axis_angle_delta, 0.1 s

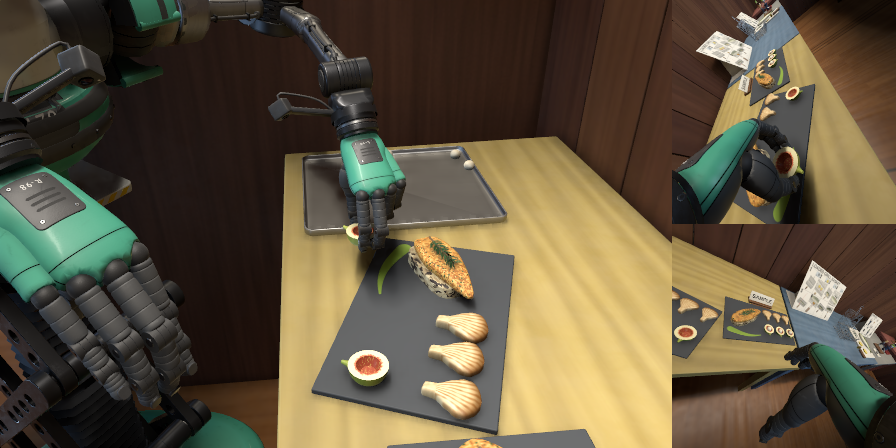R 465 -183 226, 0 0 -100, 100 0 0, 96, tips 15 -12 123, 21 106 124, 4 106 125, -13 107 122, -28 104 102. L 435 232 79, -1 0 -100, -76 65 1, 36, tips 15 -20 124, 24 -72 125, 6 -71 125, -9 -40 58, -21 -40 53. Base. Camera 773 -359 504, -47 72 -51, 85 52 -4

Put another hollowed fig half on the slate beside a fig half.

right position: 0.0 0.0 0.0; rotation: 0.85 0.51 0.13 0.1
left position: 3.4 -4.5 -0.2; rotation: 0.00 -0.09 1.00 5.2; gripper: 2.1; thumb: 0.1 -1.2 -0.2; index: -0.1 0.6 -0.1; middle: 0.0 0.5 -0.2; ring: -0.1 -0.1 -0.2; little: 0.0 0.0 0.0
